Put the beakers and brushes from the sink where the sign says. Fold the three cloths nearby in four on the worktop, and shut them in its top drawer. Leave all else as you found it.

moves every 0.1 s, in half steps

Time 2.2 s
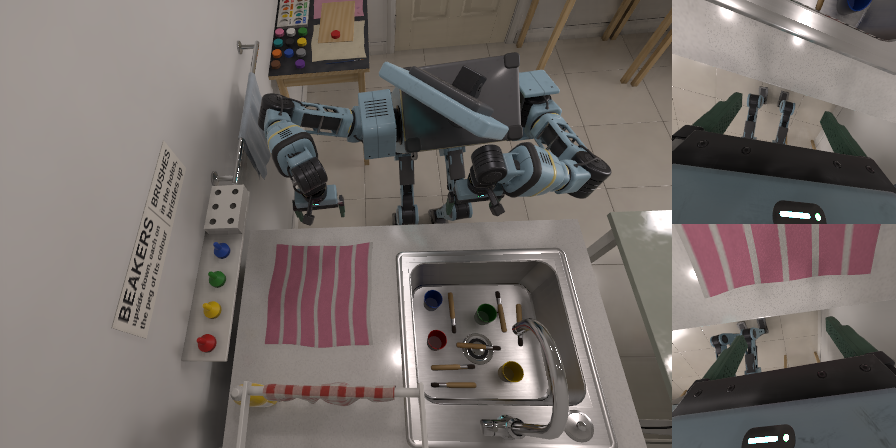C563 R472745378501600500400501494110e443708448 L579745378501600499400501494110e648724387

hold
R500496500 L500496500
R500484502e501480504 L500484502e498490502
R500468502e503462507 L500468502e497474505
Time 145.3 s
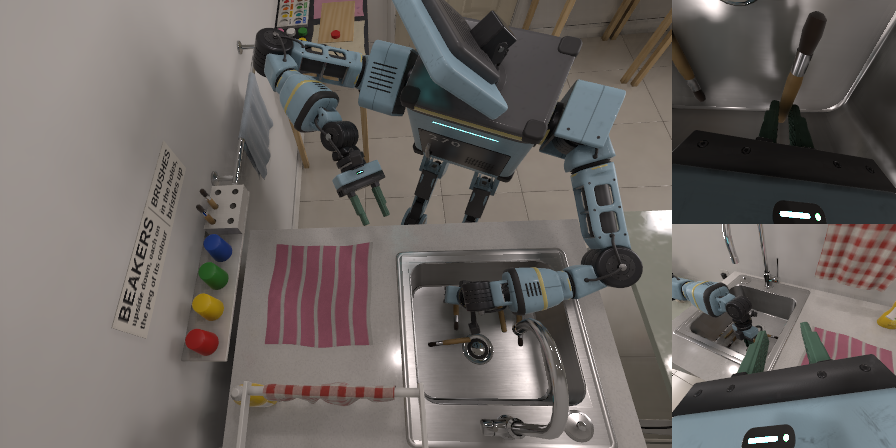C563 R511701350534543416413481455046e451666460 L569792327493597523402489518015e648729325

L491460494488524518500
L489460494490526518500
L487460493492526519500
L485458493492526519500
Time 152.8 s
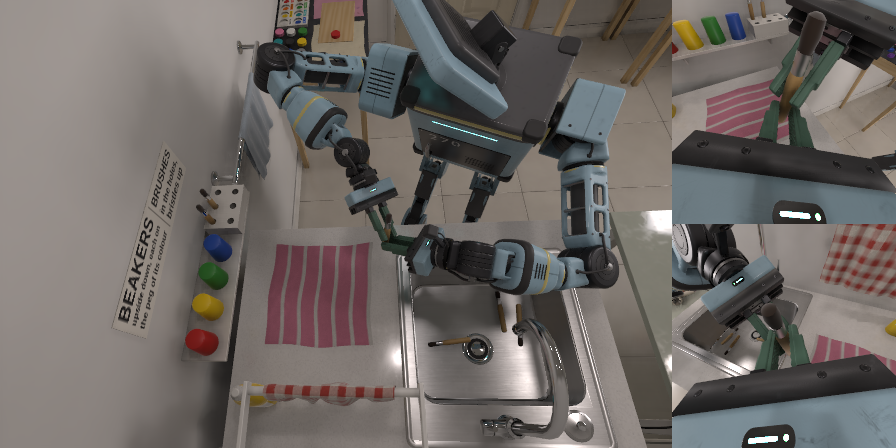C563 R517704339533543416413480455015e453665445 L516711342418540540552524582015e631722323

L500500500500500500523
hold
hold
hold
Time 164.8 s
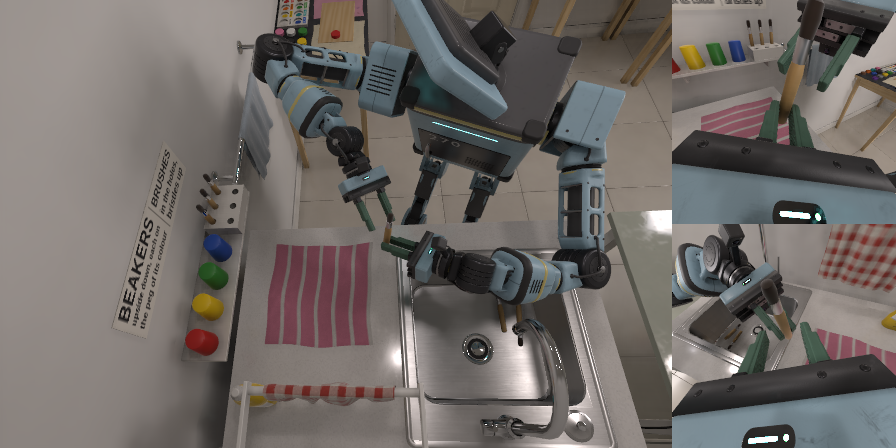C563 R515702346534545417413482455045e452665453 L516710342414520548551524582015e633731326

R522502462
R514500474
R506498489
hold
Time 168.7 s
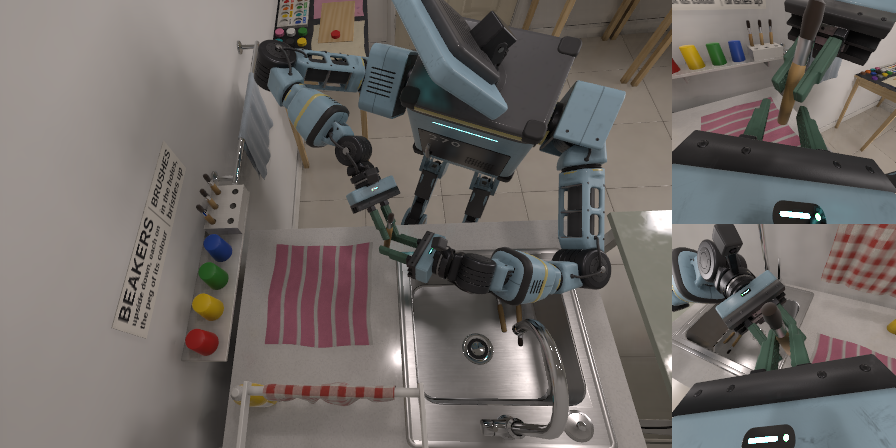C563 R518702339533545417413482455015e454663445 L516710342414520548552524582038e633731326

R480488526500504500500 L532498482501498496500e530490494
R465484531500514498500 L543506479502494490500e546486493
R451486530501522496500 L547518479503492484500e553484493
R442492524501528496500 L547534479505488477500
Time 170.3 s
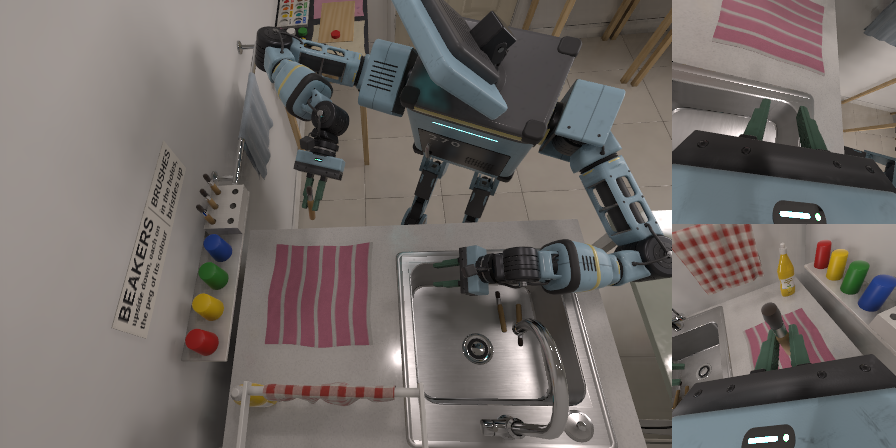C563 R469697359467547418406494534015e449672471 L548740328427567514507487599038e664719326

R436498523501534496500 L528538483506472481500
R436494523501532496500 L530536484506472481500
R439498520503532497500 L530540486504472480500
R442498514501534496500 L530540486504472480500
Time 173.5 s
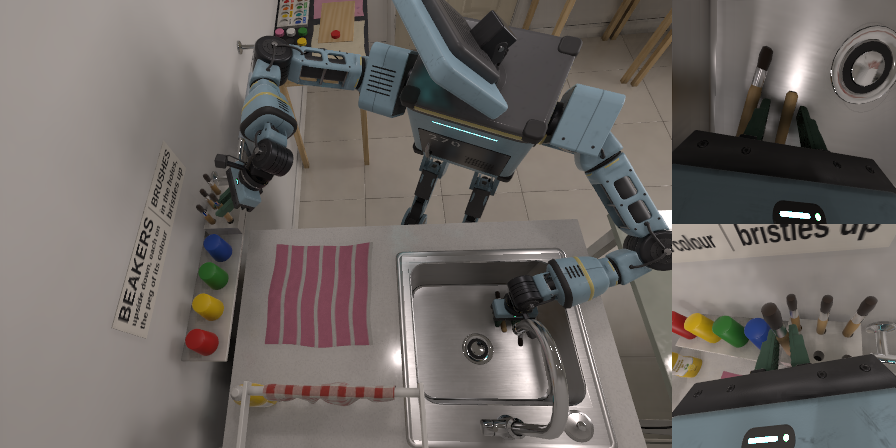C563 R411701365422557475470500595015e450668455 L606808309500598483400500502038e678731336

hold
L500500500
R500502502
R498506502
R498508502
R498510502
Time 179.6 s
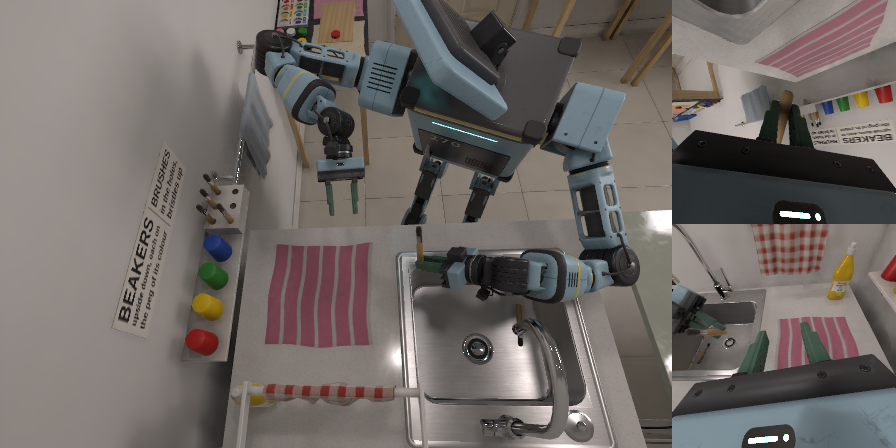C563 R491700355502543410401488492045e448673469 L537727334421550536441456432015e649732327

R556504485499466504500 L440456524532498513500
R556504485499466506500 L440456524532498513500
R558504486499466506500 L438454524532498513500
R556504487499468504500 L442456522530498513500
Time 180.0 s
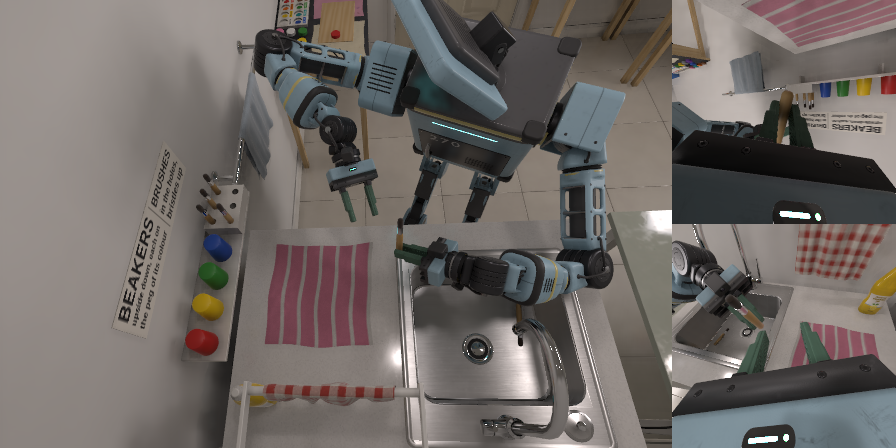C563 R505701352525543413408483465045e449670464 L522716340416530546446470421015e637735328

R545502491500474502500 L453464519524498511500
R532502494500482502500e501492484 L467474513517498508500
R517500495498490502500 L482486506509498504500
L494496501
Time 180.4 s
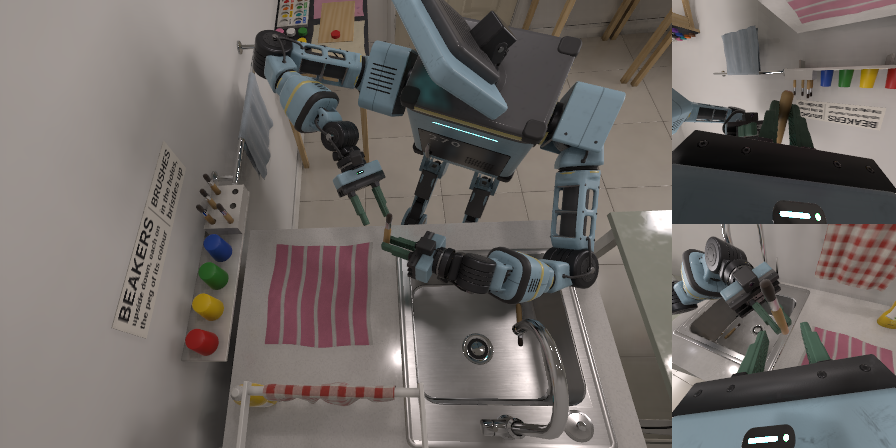C563 R511701350534543416413481455045e450667460 L516711342415521548448476418015e630737329

hold
hold
R508508490502500500500
R520514476
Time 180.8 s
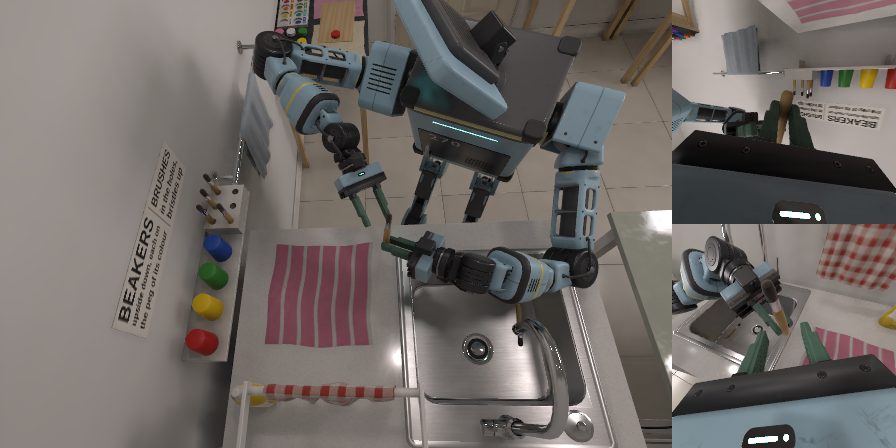C563 R512702349534544417413482455045e450667458 L516711342415521548448476418015e630737329

R527514461
R528512457
R522506464
R514502474
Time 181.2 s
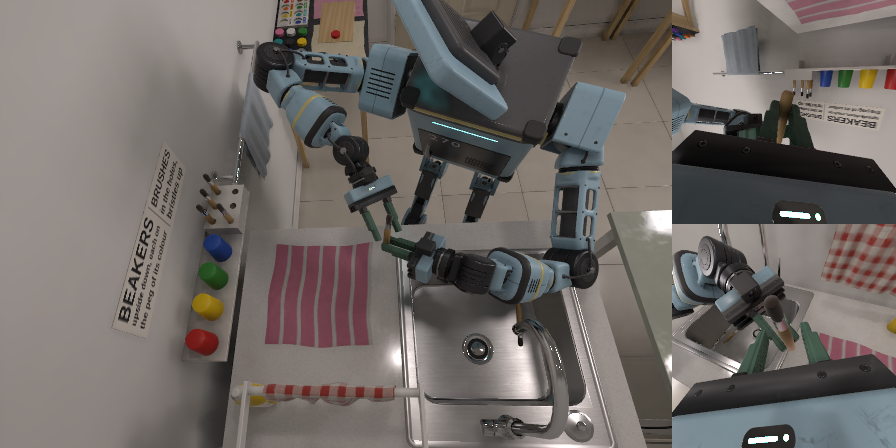C563 R517704341534544417413482455045e452666447 L516711342415521548448476418015e630737329

R507500487
hold
hold
hold
R500500500500500500497
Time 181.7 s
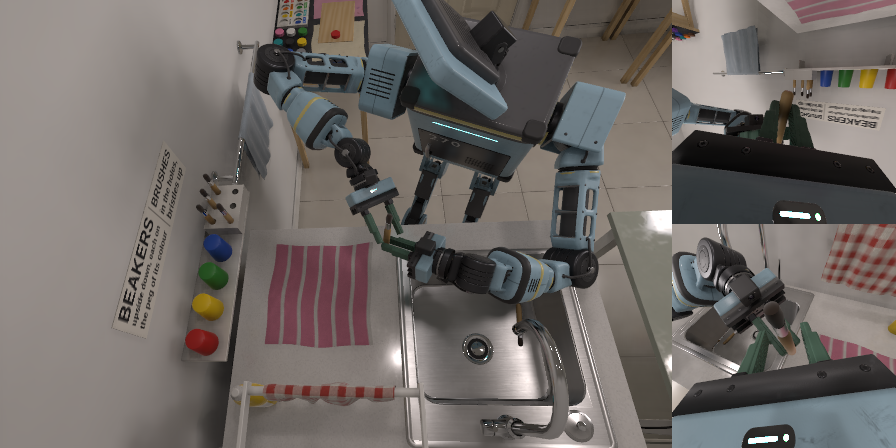C563 R518704340534544417413482455045e453666445 L516711342415521548448476418015e630737329

hold
hold
R500500500500500500497
hold
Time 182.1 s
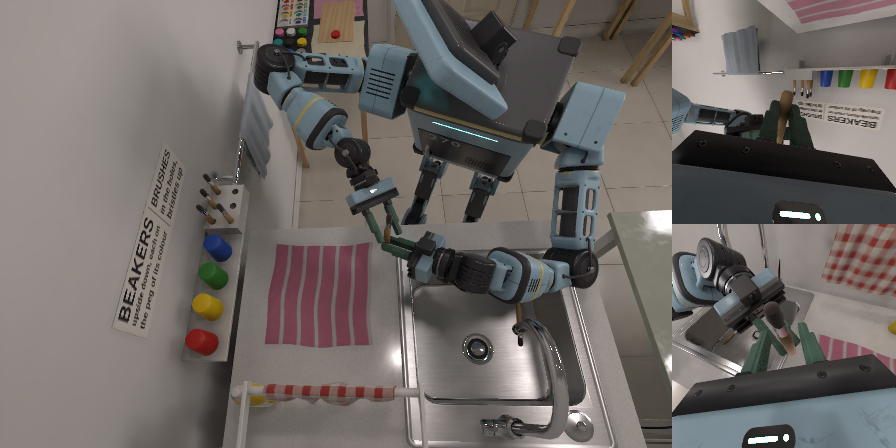C563 R518704340534544417413482455039e453666445 L516711342415521548448476418015e630737329

R500500500500500500497
hold
R500500500500500500497
hold
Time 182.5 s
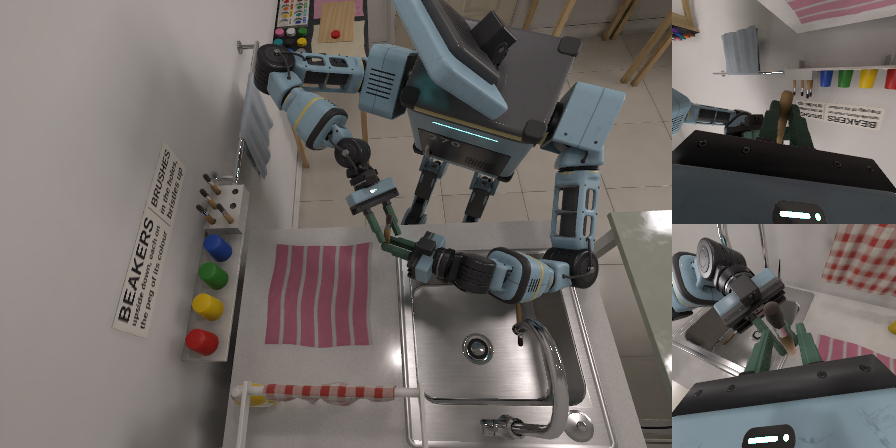C563 R518704340534544417413482455033e453666445 L516711342415521548448476418015e630737329

R500500500500500500497
hold
R500500500500500500497
hold
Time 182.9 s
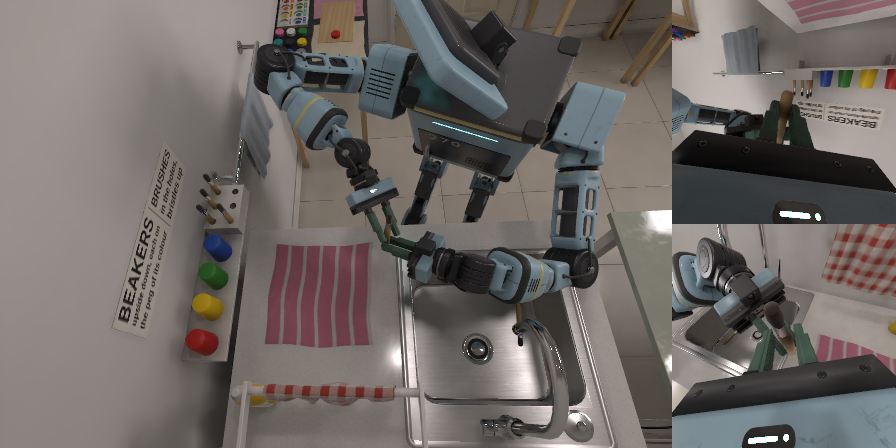C563 R518704340534544417413482455027e453666445 L516711342415521548448476418015e630737329

R500498500500500500497
hold
R500500500500500500497
hold
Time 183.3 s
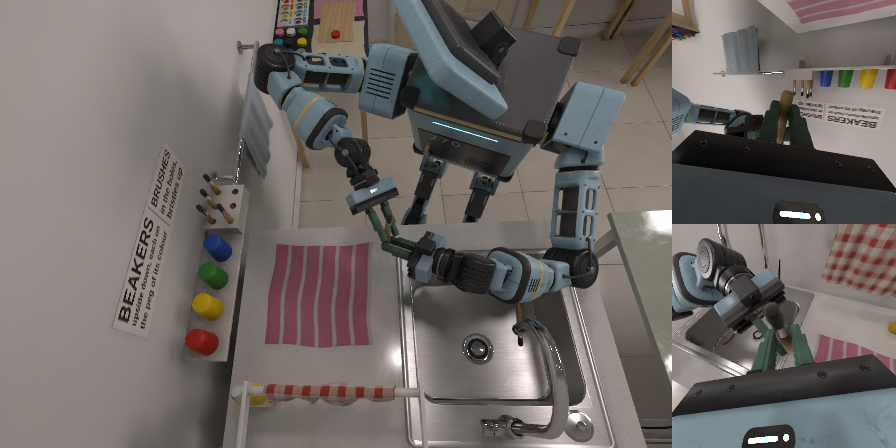C563 R518704340534544417413482455021e453666445 L516711342415521548448476418015e630737329

R500500500500500500497
hold
R500500500500500500497
hold
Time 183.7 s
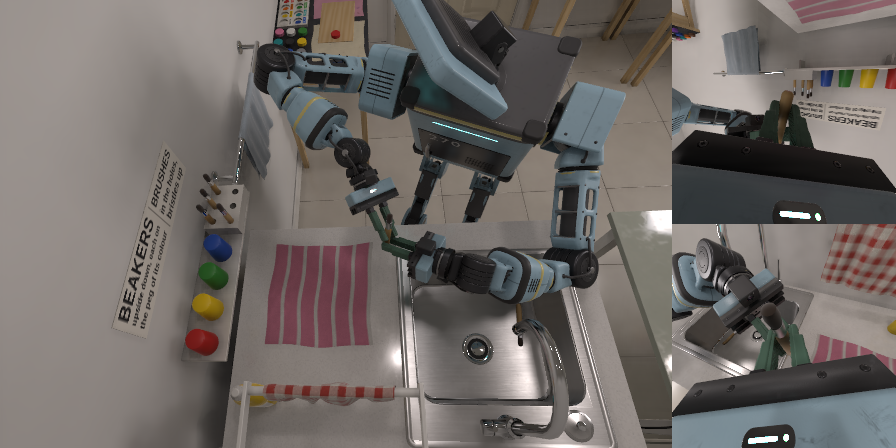C563 R518704339534544417413482455016e453666445 L516711342415521548448476418015e630737329

R502500500500500500497
hold
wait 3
L498500500500500500523
hold
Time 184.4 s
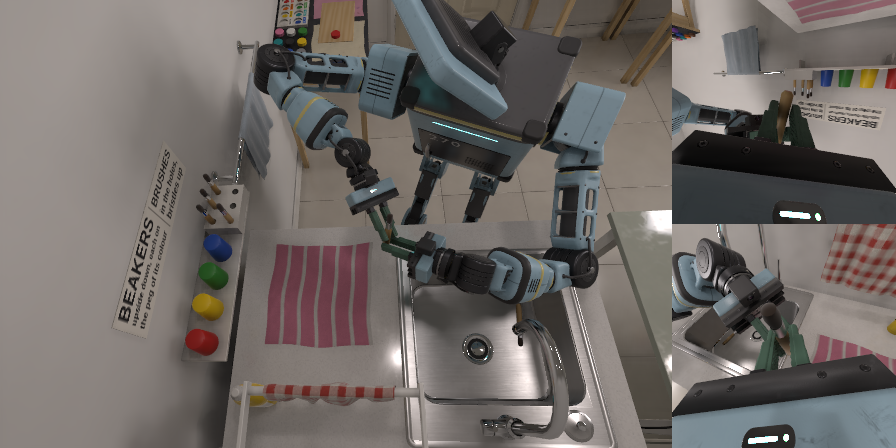C563 R518704339534544417413482455015e453666445 L516711342415521548448476418017e630737329

hold
hold
hold
hold
R491494512 L516498491
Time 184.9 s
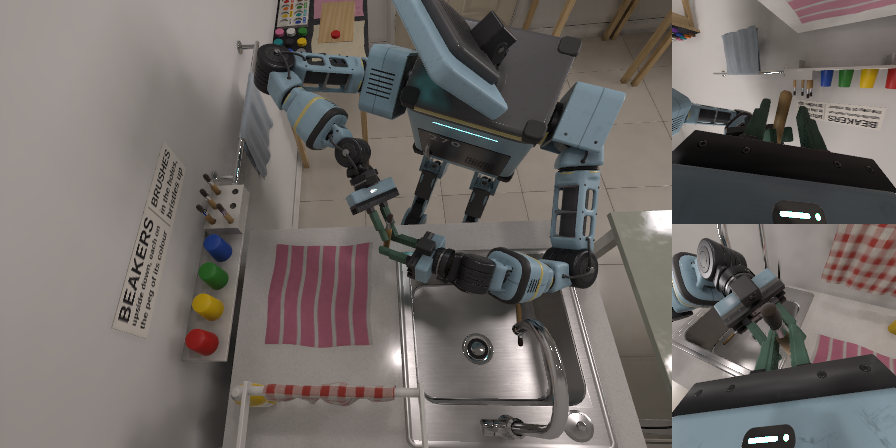C563 R518704340534544417413482455015e453666445 L516711342415521548448476418038e629737329

R480488526500504498500 L532498482498500500508
R465484531500514498500 L545508479491502496500
R451486530501522496500 L551520480483504494508
R442490524501528496500 L551534482475504491500
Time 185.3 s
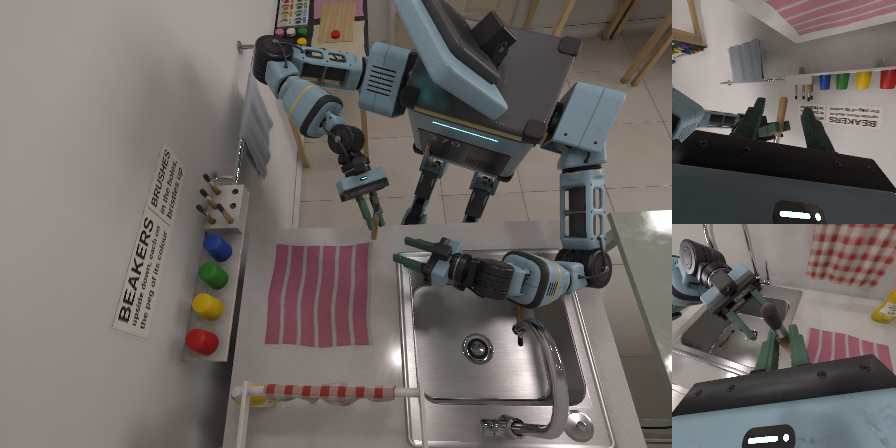C563 R509701346525543413407484466015e451667454 L526714337416528547446470421051e637736328

R437494519503532497500 L548544486471506490506
R437494519503532497500e491520533 L546546485470508489500
R435494519501534496500 L546548485470508487505
R434494521501534494500 L546548487468506487500
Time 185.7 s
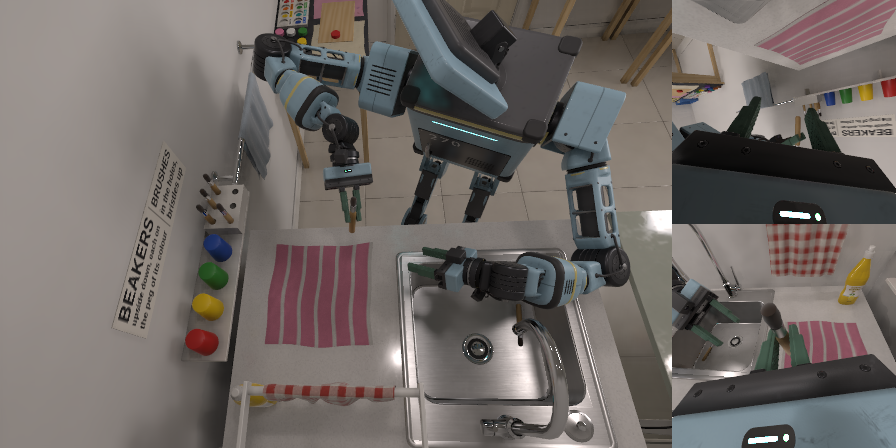C563 R495700350504544410401487489015e449671462 L536724335421545543440459432062e646734328

R436494521501532494500 L546548485470506487500
R436494521501532496500 L546548485470508487500
R436494521501534496500 L542550484472510486500
R436494521503534497500 L540552484473512484500
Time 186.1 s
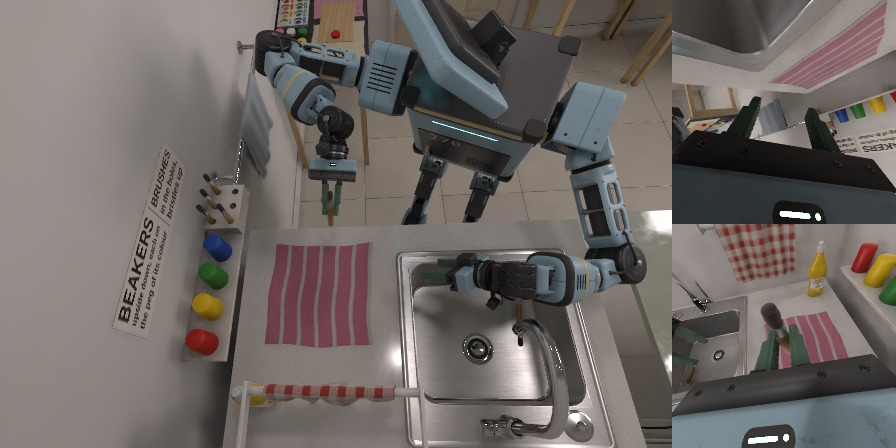C563 R481698355484545412401491513015e448673468 L545734331429561536431451446062e653732328

R434494521503532497500 L538552484473512482500e523484497
R434494521501532496500 L539550482473510482500
R436494523501534496500 L539550482473510482500
R435494525501534494500 L540552484475512482500
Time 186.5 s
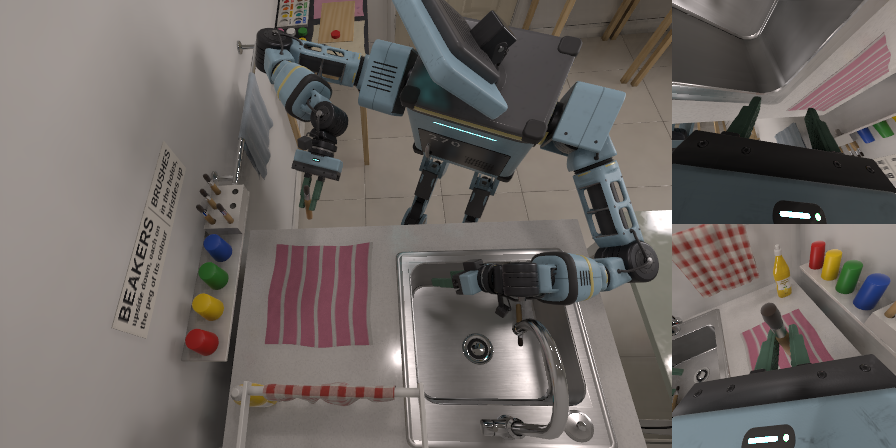C563 R467697360465547419407494537015e449673471 L554746328440576527421452462062e658730328

R438494524501534494500e499506506 L541552482475512484500
R438496524501534496500 L539552482473510484500
R438496524503532497500 L539550482473510482500
R441496526503532497500 L543552482477512481500
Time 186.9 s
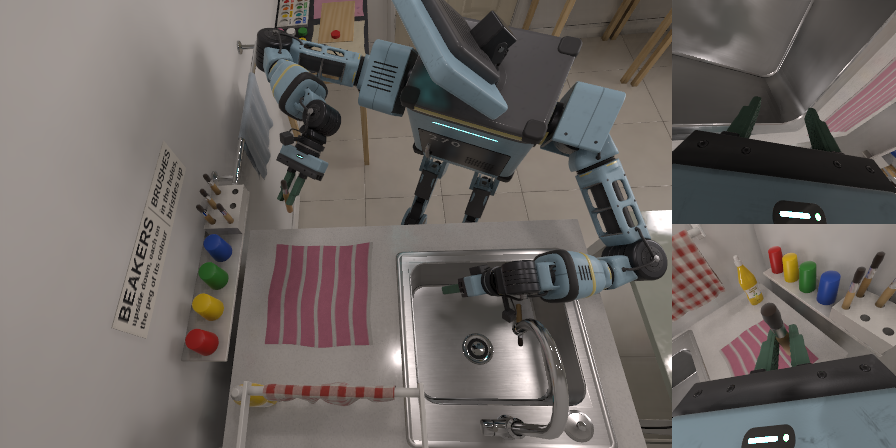C563 R453696365448550430419497558015e448674473 L562757324453587516413456478062e662729328

R445500527501534496500 L548556486481514482500
R448502526501534496500 L556560487486514481500
R446502523501534496500 L562564489490514478500
R448502526501532496500 L566566489492514478500
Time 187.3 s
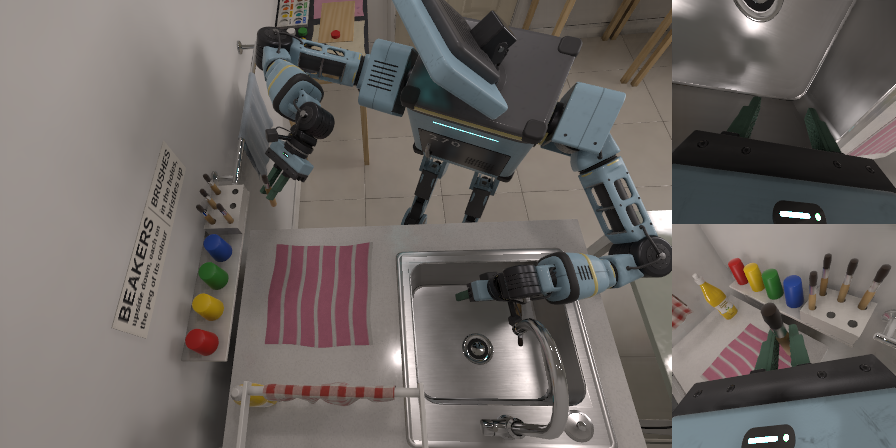C563 R442697371434552445436499577015e449673472 L575770321468594511405469491062e667729330

R448502526501532494500 L565566491494514478500
R447502528501534494500e498500489 L565566491495514476500
R448500526503534497500 L566564489495516476500
R448504526503532497500 L568564490494516478500
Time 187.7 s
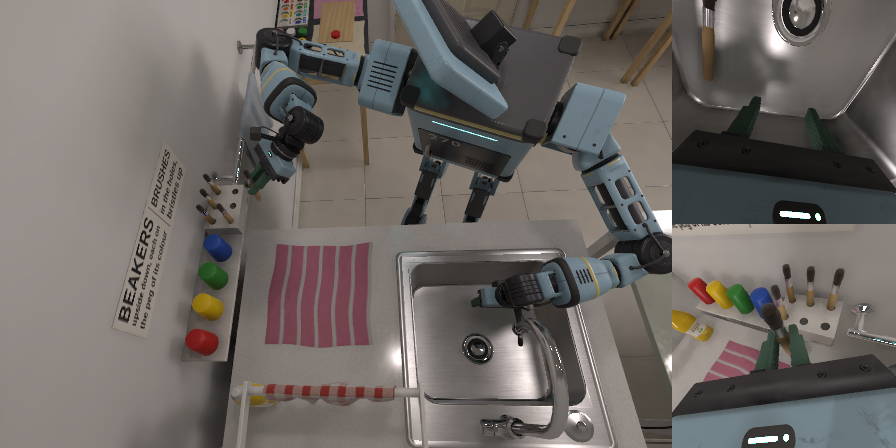C563 R430697377425555464456500590015e449673470 L589785319485598510401485503062e672730333

R450502524501530496500 L569562492498514479500
R452506514501522496500 L572556497506512481500e523496509
R451508502500514498500 L576546500514510484500
R451510492 L575542502519510488500
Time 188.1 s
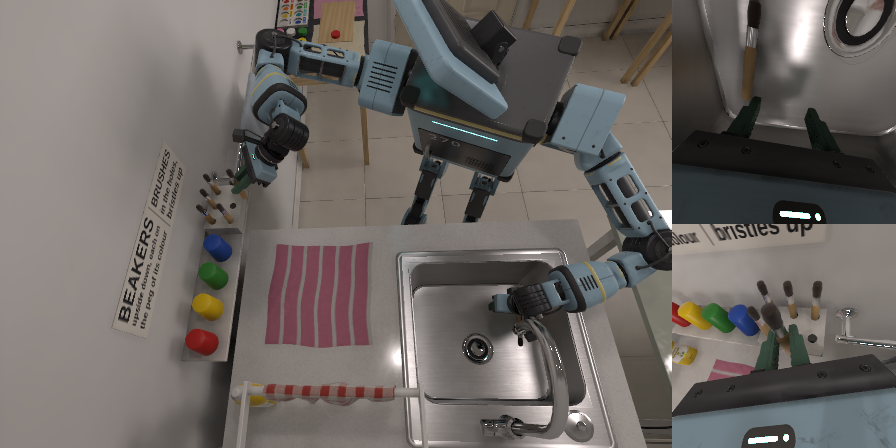C563 R419699379422557475470500595015e449672468 L605796318499599517401497511062e677730335

R454510486 L571542503519508490500
R462508488 L551542503514506493500
R471506492 L526540501509502496500
R484504497 L508530502
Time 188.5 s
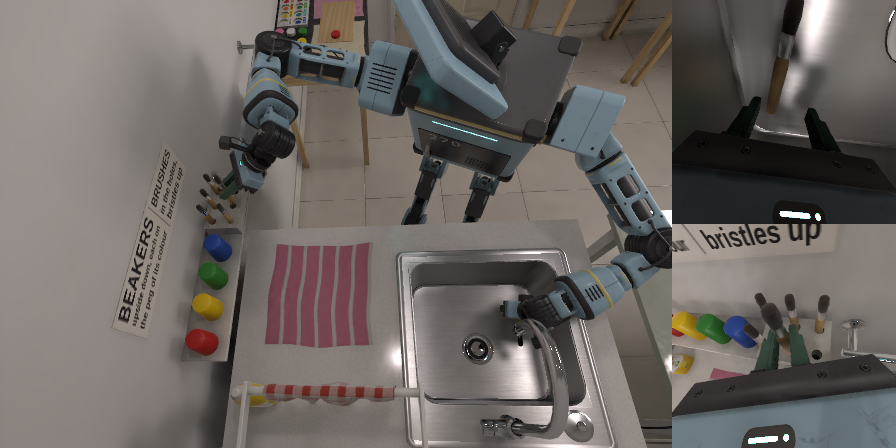C563 R412700377422557475470500595015e448673467 L614804319504597526401500515062e679731337

L502520500500500500500
L500512500
L500508500
L500504500
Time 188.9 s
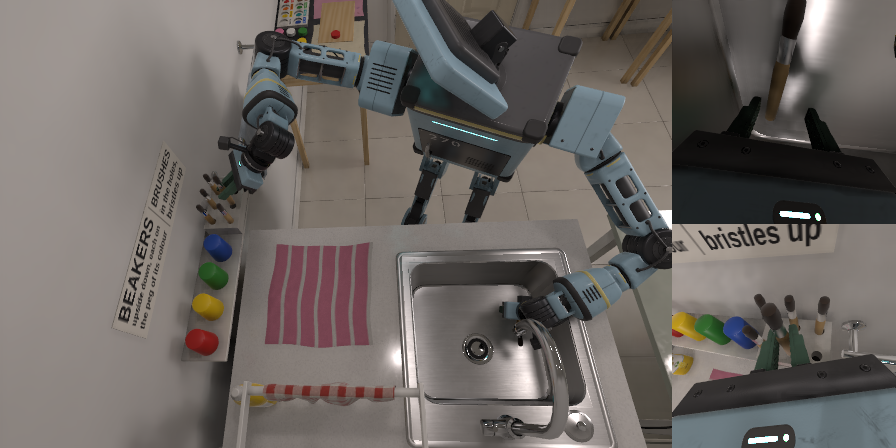C563 R412701377422557475470500595015e448673467 L614807319504597526401500515062e679732338

hold
hold
R500502498
R500504498
R498506498
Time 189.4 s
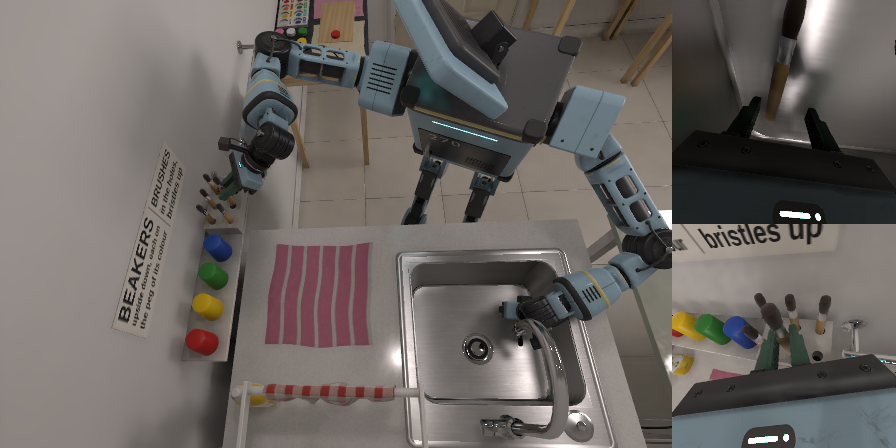C563 R412701377422557475470500595015e448673467 L614808319504597526401500515062e679733338

R498508498
R498510498
R500512500
R500514500
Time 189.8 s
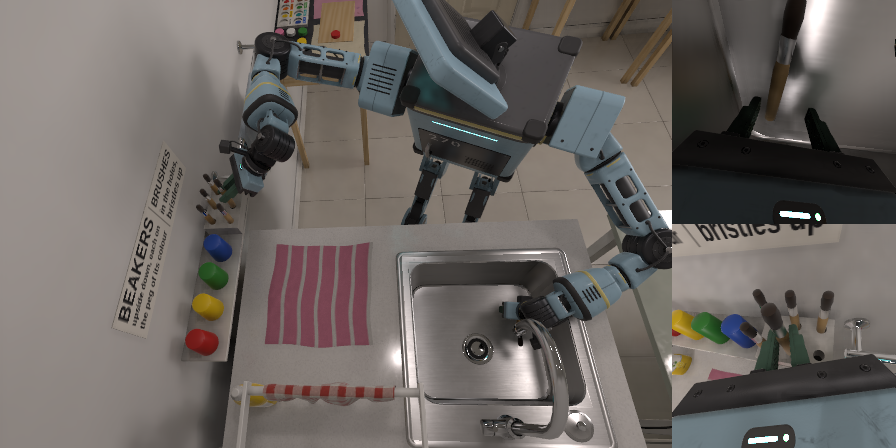C563 R411703376422557475470500595015e448673466 L614808319504597526401500515062e679733338

R500516500
R500520500
R500524500
R500524500
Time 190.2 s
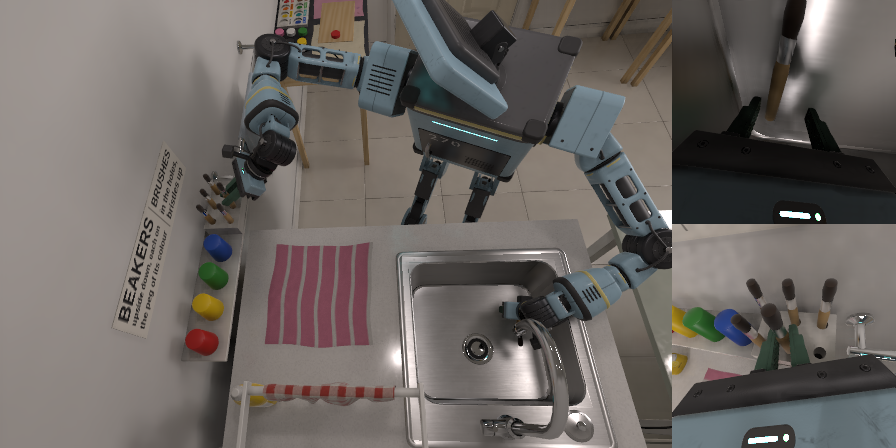C563 R411708376422557475470500595015e448675466 L614808319504597526401500515062e679733338

R500522500
R500520500
R500516500
hold
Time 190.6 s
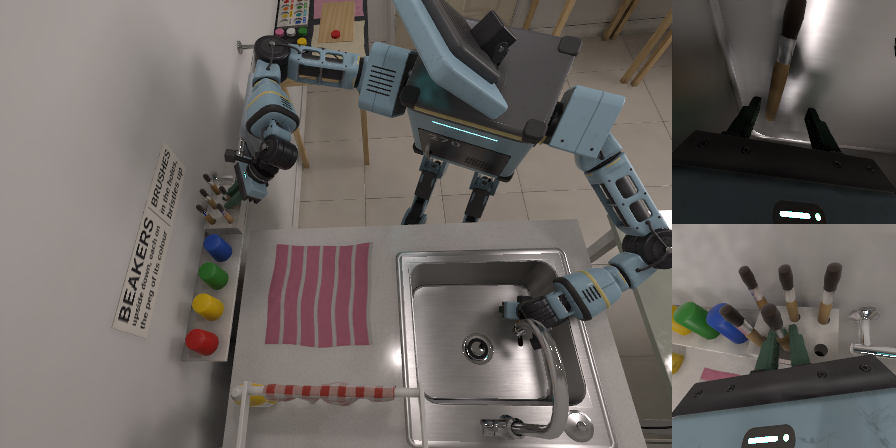C563 R411711376422557475470500595015e447676466 L614807319504597526401500515062e679733338

hold
hold
R500500500500500500512 L500500500500500500495
hold
L500500500500500500495
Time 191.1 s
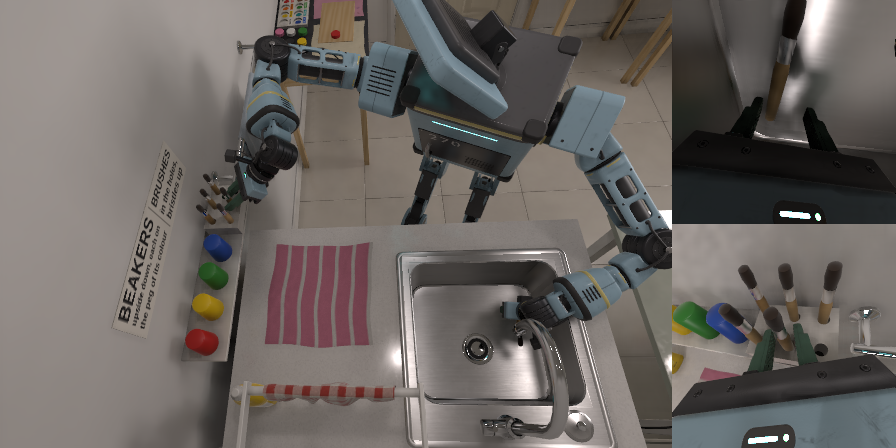C563 R411712376422557475470500595027e447676466 L614807319504597526401500515057e679733338

hold
L500500500500500500495
hold
L500500500500500500495
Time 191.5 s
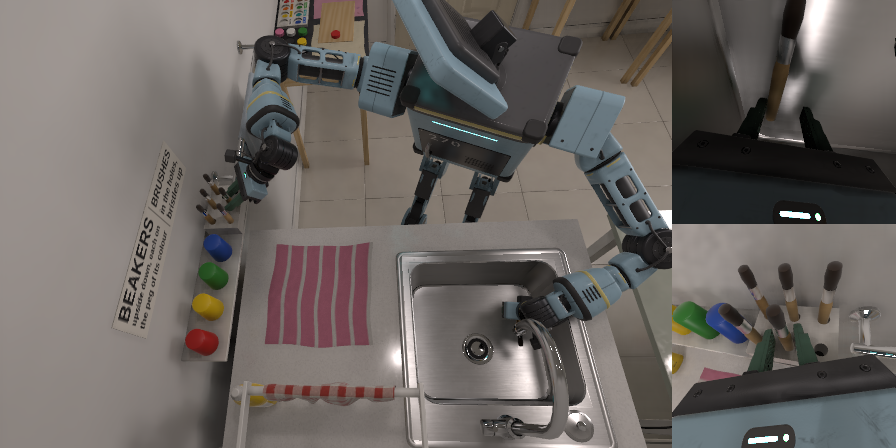C563 R411712376422557475470500595027e447676466 L614807319504597526401500515047e679733338

hold
L500500500500500500495
hold
L500500500500500500495
